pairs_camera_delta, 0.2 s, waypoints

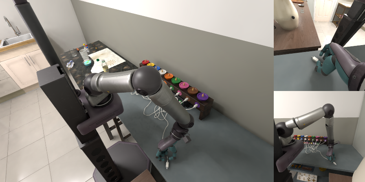R 155 361 750, 14 96 23, -99 13 5, 10, tips 17 30 106, 18 65 108, 6 43 74, -10 41 66, -22 39 60. Base. Camera 801, -13 -75 -65

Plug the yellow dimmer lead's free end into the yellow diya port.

position x=+1 y=+11 z=+3 rotation rx=+0.1 ry=+0.5 rz=+0.5 grip=+1 thumb thumb_x=+0 thumb_y=+0 thumb_z=+0 index index_x=+0 index_y=+0 index_z=+0 middle middle_x=+0 middle_y=+0 middle_z=+0 ring ring_x=+0 ring_y=+0 ring_z=+0 little little_x=+0 little_y=+0 little_z=+0 | base forward=+0 left=+0 turn_left=+0.0
